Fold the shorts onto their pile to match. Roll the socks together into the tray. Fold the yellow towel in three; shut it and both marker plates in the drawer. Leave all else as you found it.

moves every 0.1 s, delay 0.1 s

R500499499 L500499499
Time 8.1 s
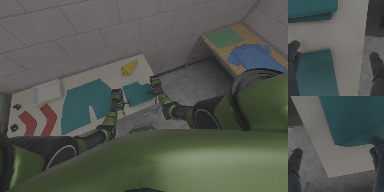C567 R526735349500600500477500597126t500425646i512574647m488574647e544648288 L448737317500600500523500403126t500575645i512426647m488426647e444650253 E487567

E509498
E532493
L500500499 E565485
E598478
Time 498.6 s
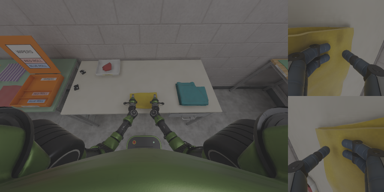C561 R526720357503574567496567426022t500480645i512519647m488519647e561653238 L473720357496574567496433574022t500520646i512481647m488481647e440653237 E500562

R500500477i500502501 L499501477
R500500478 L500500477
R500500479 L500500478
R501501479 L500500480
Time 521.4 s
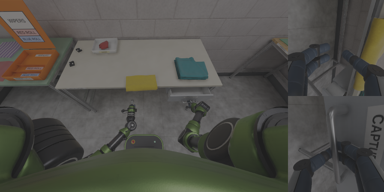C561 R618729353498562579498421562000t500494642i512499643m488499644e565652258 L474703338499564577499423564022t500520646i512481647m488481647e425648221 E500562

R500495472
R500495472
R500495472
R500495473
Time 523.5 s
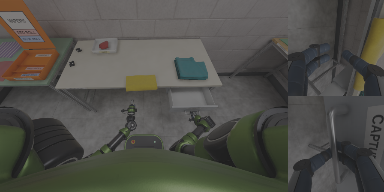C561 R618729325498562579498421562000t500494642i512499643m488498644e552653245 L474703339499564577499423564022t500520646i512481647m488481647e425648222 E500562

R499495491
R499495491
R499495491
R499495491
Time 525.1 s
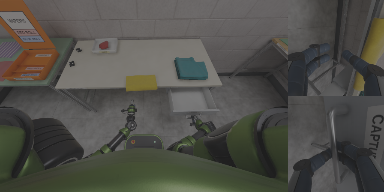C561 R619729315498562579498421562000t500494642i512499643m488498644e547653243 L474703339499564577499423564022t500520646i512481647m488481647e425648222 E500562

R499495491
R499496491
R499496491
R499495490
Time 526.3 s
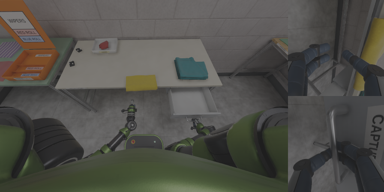C561 R619729307498562579498421562000t500494642i512499643m488498644e544653243 L474703339499564577499423564022t500520646i512481647m488481647e425648222 E500562

R499495491
R499495491
R499496490
R499496490
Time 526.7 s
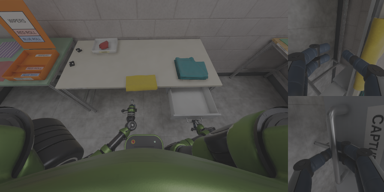C561 R619729305498562579498421562000t500494642i512499643m488498643e543653243 L474703339499564577499423564022t500520646i512481647m488481647e425648222 E500562

R499496490
R499496491
R499496491
R499496491
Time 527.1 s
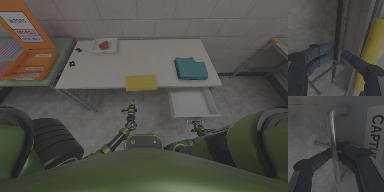C561 R619729303498562579498421562000t500494642i512499643m488498643e543653243 L474703339499564577499423564022t500520646i512481647m488481647e425648222 E500562

R499496490
R499496490
R499496490
R499496491
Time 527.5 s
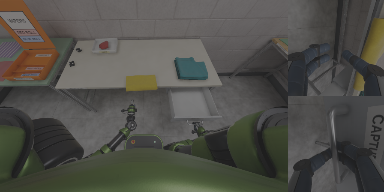C561 R619729300498562579498421562000t500494642i512499643m488498643e542652243 L474703339499564577499423564022t500520646i512481647m488481647e425648222 E500562

R499496491
R499496491
R499496490
R499496490
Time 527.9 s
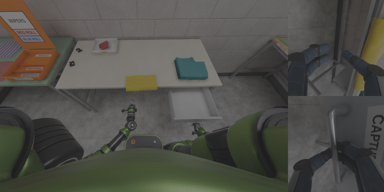C561 R619729297498562579498421562000t500494642i512499643m488498643e541652244 L474703339499564577499423564022t500520646i512481647m488481647e425648222 E500562

R499496491
R499496491
R499496491
R499496491
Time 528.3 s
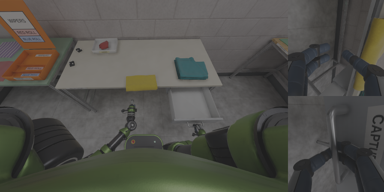C561 R619729295498562579498421562000t500494642i512499643m488498643e541652244 L474703339499564577499423564022t500520646i512481647m488481647e425648222 E500562

R499496491
R499496490
R499496491
R499496493
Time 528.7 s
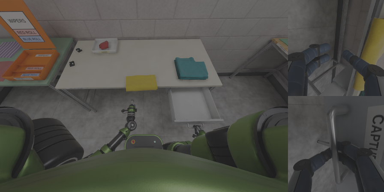C561 R619729292498562579498421562000t500494642i512499643m488498643e540652244 L474703339499564577499423564022t500520646i512481647m488481647e425648222 E500562

hold
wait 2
R499494498t500519489i500488493m500487492
R499493498t500507497i500496498m500495498
Rt500499500i500501500m500501500
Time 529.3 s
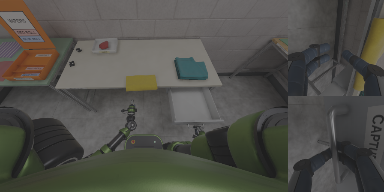C561 R619729292498562579498421562000t500494643i512499643m488498644e540652245 L474703339499564577499423564022t500520646i512481647m488481647e425648222 E500562

Rt500499500i500502500m500502500
Rt500499499i500503500m500503500
Rt500499499i500504500m500504500
Rt500489499i500519501m500519501
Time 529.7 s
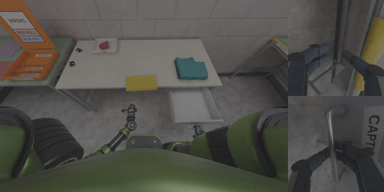C561 R620728292498562579498421562000t500487644i512502644m488501644e540652245 L475703339499564577499423564022t500520646i512481647m488481647e426648222 E500562

Rt500484500i500519502m500520502
Rt500483501i500516503
Rt500495501i500508502m500508501
Rt500503501m500504501
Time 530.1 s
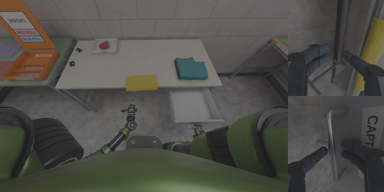C561 R620727292498562579498421562033t500471645i512521646m488521646e540652245 L475703339499564577499423564022t500520646i512481647m488481647e426648222 E500562

Ri500502500
hold
hold
hold
hold
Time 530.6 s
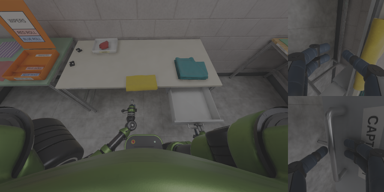C561 R619727292498562579498421562029t500476645i512523646m488523647e540652245 L475703339499564577499423564022t500520646i512481647m488481647e426648222 E500562

hold
R501499499
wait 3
R500493486
R500485475
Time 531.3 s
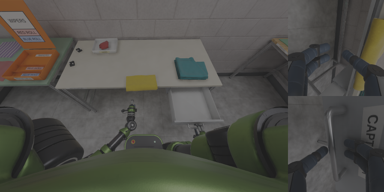C561 R620727291498562579498421562029t500476645i512523646m488523647e540652245 L475703339499564577499423564022t500520646i512481647m488481647e426648222 E500562

R502477476500501500500
R504472487499501500500
R508465498498501500500
R513460504497500500500
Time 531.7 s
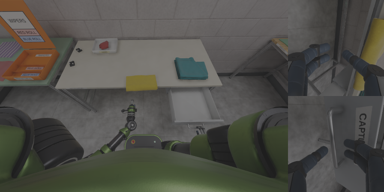C561 R621719284499562578499422562029t500476645i512523646m488523647e538652246 L475703339499564577499423564022t500520646i512481647m488481647e426648222 E500562

R517457508497500500500
R519457510
R517460512498501500500
R514466514498501500500
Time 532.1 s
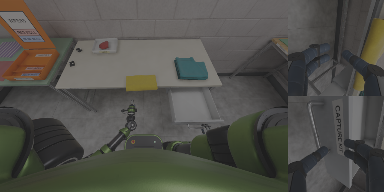C561 R627704287499565576499424565029t500476645i512523646m488523647e542653246 L475703339499564577499423564022t500520646i512481647m488481647e426648222 E500562

R507475518498500500500
R503482522499498499500
R499487530500497498500
R498489537501497497500
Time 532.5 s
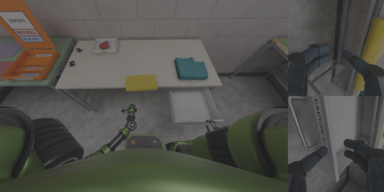C561 R629695294500567574498426567029t500476645i512523646m488523647e546653245 L475703339499564577499423564022t500520646i512481647m488481647e426648222 E500562

R497491546501497496500
R496492551500497496500
R495493555500497497500
R495493556501497497500
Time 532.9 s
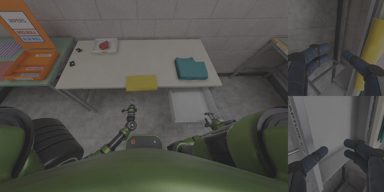C561 R628692311500567574492426567029t500476645i512523646m488523647e551653245 L475703339499564577499423564022t500520646i512481647m488481647e426648222 E500562

R494494553501497497500
R492495549501496496500
R488496543501493493500
R485496537502491490500
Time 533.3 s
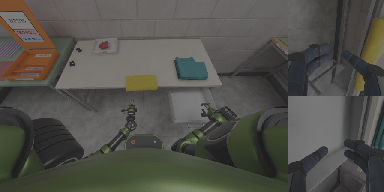C561 R625690332500567574484427566029t500476645i512523646m488523647e556653248 L475703339499564577499423564022t500520646i512481647m488481647e426648222 E500562

R488497523502493491500
R494498510 L499499499
hold
hold
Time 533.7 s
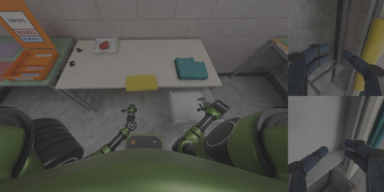C561 R622690338500566575475427564029t500476645i512523646m488523647e556653248 L475703339499564577499423564022t500520646i512481647m488481647e426648222 E500562

hold
hold
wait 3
R485498513500495495500t500491500i500508500m500509500 L499500499t500508500i500492500m500491500
R471498525501490490500t500483500i500517500m500517500 Lt500517500i500484500m500483500
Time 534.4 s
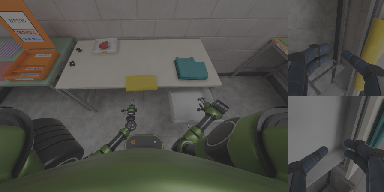C561 R622690338500566575474427563030t500476645i512523646m488523647e556653248 L474703339499564577499423564023t500521646i512480647m488481647e426648222 E500562

R457498533501487486500t500476500i500524500m500524500 L499500500t500523500i500477500m500476500
R452498533502487484500i500519500m500519500 L498499501t500522500i500477500m500477500
R448497530503487484500
R447498526503486484500 L498498501
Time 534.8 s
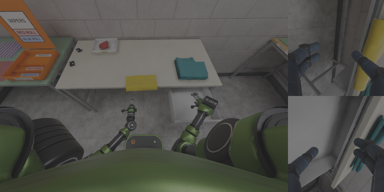C561 R608689349500565576453433557077t500452646i512546647m488546647e553653244 L474703339499564577499423564072t500545646i512456647m488456647e426648222 E500562

R449498519503486484500 L498499501
R452499513503486483500t500499500 L498499502
R457499506502486483500 L498499502501500500500
R462499502502485483500 L498498502
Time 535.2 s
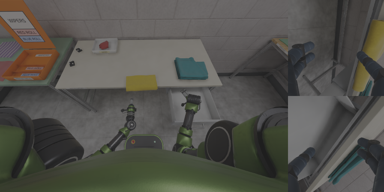C561 R590689356500562578431443545081t500450646i512548647m488549647e553653237 L474703340499564577499423564081t500549646i512451647m488451647e427648222 E500562

R465499500501485483500 L498498501501500500500
R467500499501486483500 L498498502501500500500
R467500499500486483500 L498498502502500500500
R468501499500486483500 L497498503
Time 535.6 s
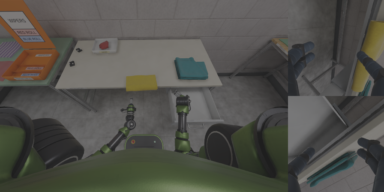C561 R577689357500562579414460531081t500450646i512548647m488549647e555652232 L473702341499563578499422563081t500549646i512451647m488451647e427648221 E500562

R469500499500486483500 L497498503
R470500500501486483500 L497498504501500500500
R471500499501486483500 L497497504502500500500
R471501499501486483500 L497497504
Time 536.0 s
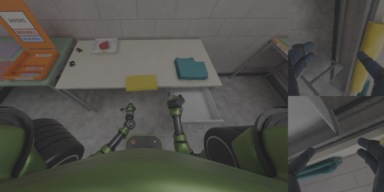C561 R566689356500562578403480515081t500450646i512548647m488549647e558652229 L472702342499562578499422562081t500549646i512451647m488451647e428648221 E500562

R473501499500486483500 L497497504
R474501500500486483500 L497498504501500500500
R474501500500486483500 L498497504502501500500
R475500500501487483500 L498497504
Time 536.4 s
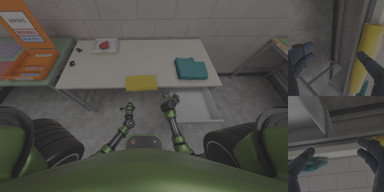C561 R556690356499562578400502498081t500450646i512548647m488549647e561651229 L471701344499561579499420561081t500549646i512451647m488451647e429649221 E500562

R476501499500487484500 L498497504502500500500
R477500499500487484500 L498497504
R477500499501487484500 L499498504
R478500499502487484500 L499498505501500500500
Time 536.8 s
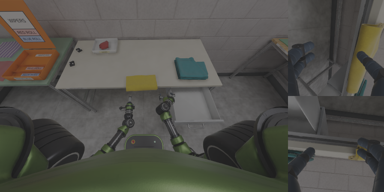C561 R547690356500562578404522482081t500450646i512548647m488549647e563651230 L470700346499559581499419559081t500549646i512451647m488451647e430649221 E500562

R479501499502488484500 L500498504502500500500
R480501499502489484500 L500497504
R481501500502489484500 L500497503502500500500
R482500500502489485500 L499497504
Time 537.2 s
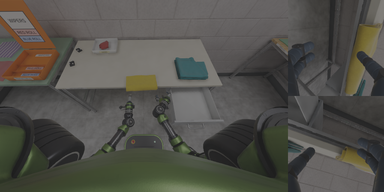C561 R540690356501560580414541470081t500450646i512548647m488549647e565652231 L470699347499558582499418558081t500549646i512451647m488451647e431649222 E500562

R483501500502489485500 L499498503501500500500
R483501500502489485500 L500497504501500500500
R483501500502489486500 L500497504502500500500
R484500500502489486500 L500497504
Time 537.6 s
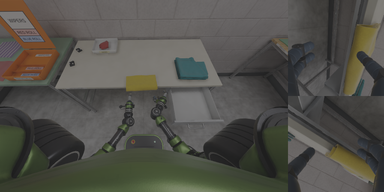C561 R533691356501558581429557460081t500450646i512548647m488549647e565652232 L470698349499557582499418557081t500549646i512451647m488451647e432649223 E500562

R485500500502490486500 L499498504
R486500500502490486500 L500497504501500500500
R486501500502490487500 L500497505502500500500
R486501500502490487500 L500497506
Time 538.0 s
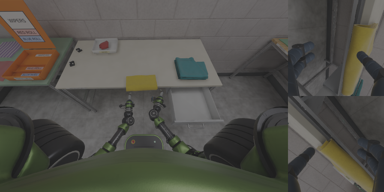C561 R528691357501556583445570453081t500450646i512548647m488549647e566652233 L470697351499555583499417555081t500549646i512451647m488451647e433650223 E500562

R486500500502491487500 L500497506
R487500500502491487500 L500497506501500500500
R488500501501491487500 L500496506
R488501501501491488500 L500496507502500500500
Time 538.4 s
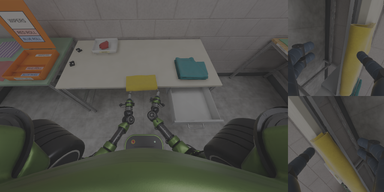C561 R523691357500554584463578450081t500450646i512548647m488549647e565652234 L470696353499554584499416554081t500549646i512451647m488451647e434650225 E500562

R488501503502491488500 L500495509502500500500
R488501506503492488500 L501495512503500500500
R488500511504492488500 L503494516504500500500
R488500515504493488500 L504493519504500500500
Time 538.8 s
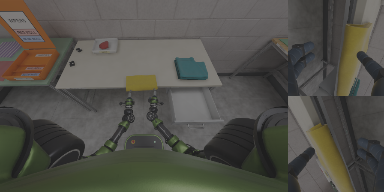C561 R519691359500552586481584449081t500450646i512548647m488549647e564652236 L470695357499551586499414551081t500549646i512451647m488451647e436651228 E500562

R489500518504492488500 L505492521504500500500
R490500519504493488500 L505492521503500500500
R493500513 L504495514
R496500506501498496500 L502497506501500500500
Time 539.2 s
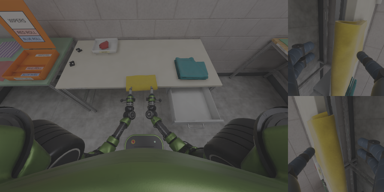C561 R515692365500548588498588452081t500450646i512548647m488549647e560653240 L471692364499548588499412548081t500549646i512451647m488451647e439652233 E500562

R499500500500499499500
hold
hold
hold
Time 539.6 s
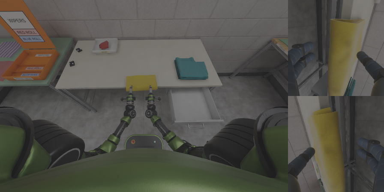C561 R514692366499547588501588453081t500450646i512548647m488549647e560653241 L472692365499547588499412547081t500549646i512451647m488451647e439652233 E500562

hold
R500499501 L500499501
R500499503 L500499503
R500499504 L500499505
R501499505 L500499506
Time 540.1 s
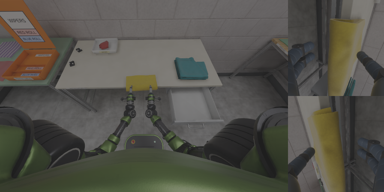C561 R514692367499547588500588453081t500450646i512548647m488549647e560653241 L472692366499547588499412547081t500549646i512451647m488451647e440653234 E500562

R501499506 L501499506
R500499506 L501499506
R500499506 L501499506501500501500
R500499505 L500499506
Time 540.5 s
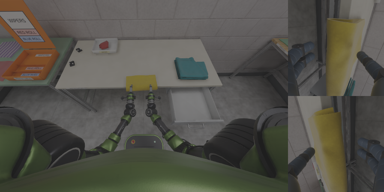C561 R514692369499547588500588453081t500450646i512548647m488549647e558653243 L472692368499547588499412547081t500549646i512451647m488451647e441653236 E500562

R500499505501500500500 L500499506
R500499506 L500499506
R500499506 L500499506
R500499506 L500499506
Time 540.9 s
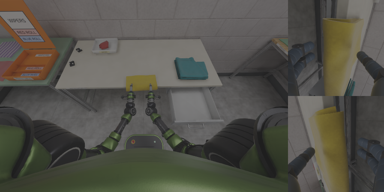C561 R514692371499547588500588453081t500450646i512548647m488549647e557653244 L472692371499547588500412547081t500549646i512451647m488451647e442653238 E500562

R500499506 L500499506
R501499506 L500499506
R501499506 L500499506
R500499506 L500499506
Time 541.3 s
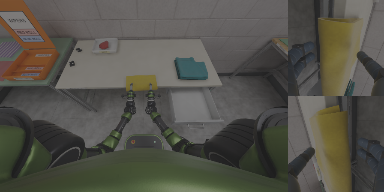C561 R514692374499547588500588453081t500450646i512548647m488549647e556653246 L472692373499547588500412547081t500549646i512451647m488451647e443653240 E500562

R500499506 L500499506
R500499506 L500499506
R500499506 L500499506
R500499506 L500499506
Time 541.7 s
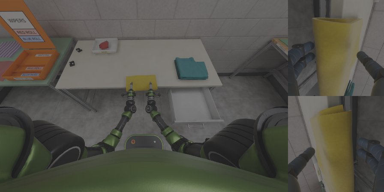C561 R514691376499547588500588453081t500450646i512548647m488549647e555653248 L472692376499547589500411547081t500549646i512451647m488451647e444653242 E500562

R500499506 L500499506
R500500506 L501499506
R500500506 L501499506
R500499506 L500499506
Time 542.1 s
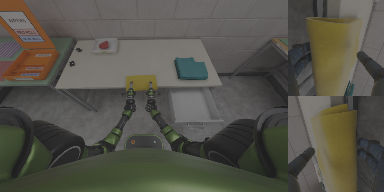C561 R514692379499547588500588453081t500450646i512548647m488549647e554653250 L472692378499547588500412547081t500549646i512451647m488451647e444653244 E500562

R500498505 L500499505
R500497503 L500498503
R500496501 L500496502
R500494500 L500494500
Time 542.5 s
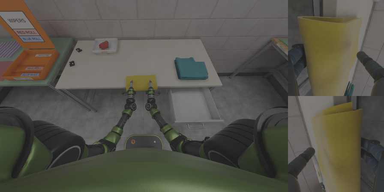C561 R514691380499547588500588453081t500450646i512548647m488549647e554653251 L472691380499547588500412547081t500549646i512451647m488451647e445653245 E500562

R500493500 L500492500
R500492499 L500492499
R500492499 L500492499
R500492498 L500493498
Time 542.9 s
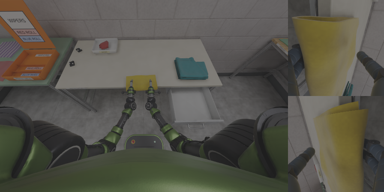C561 R514689381499547588500588453081t500450646i512549647m488549647e554653250 L472689380499547588500412547081t500549646i512451647m488451647e445653245 E500562

R500493498 L500493498
R500493498 L500492498
R500492498 L500492498
R500492498 L500493498
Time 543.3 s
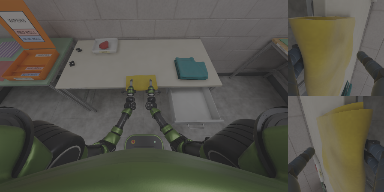C561 R514686380499547588500588453081t500450646i512549647m488549647e554653249 L472687380499547588500412547081t500549646i512451647m488451647e444653244 E500562

R500493498 L500493497
R500493497 L500492497
R500492497 L500492497
R500492497 L501492498
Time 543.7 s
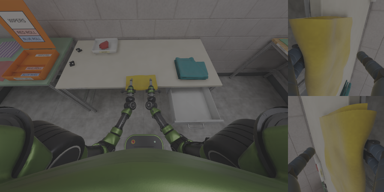C561 R514684380499547588500588453081t500450646i512549647m488549647e555653248 L472684379499547588500412547081t500549646i512451647m488451647e444653243 E500562

R500493498 L500493498
R500493498 L500493498
R500493498 L500492498
R500494498 L500494498
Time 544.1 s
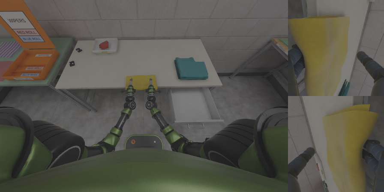C561 R514682379499547588500588453081t500450646i512549647m488549647e555653247 L472682379499547588500412547081t500549646i512451647m488451647e444653242 E500562

R500496498
hold
L500499499
hold
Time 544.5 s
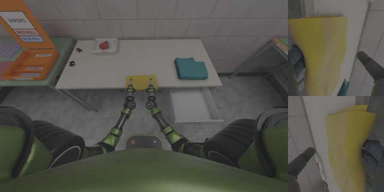C561 R514681379499547588500588453081t500451646i512548647m488549647e556653247 L472681379499547588500412547081t500549646i512451647m488451647e443653241 E500562

Rt500501500i500499500 Li500501500m500501500
Rt500505500i500495500m500496500 Lt500496500i500505500m500505500
R501501498 L500501498500501499500
R501502498t500505500i500495500m500496500 L500502497i500505500m500505500
R500503497t500505500i500495500m500496500 L500503497t500496500i500505500m500505500
R500502498t500505500i500495500m500496500 L500502497t500496500i500505500m500505500
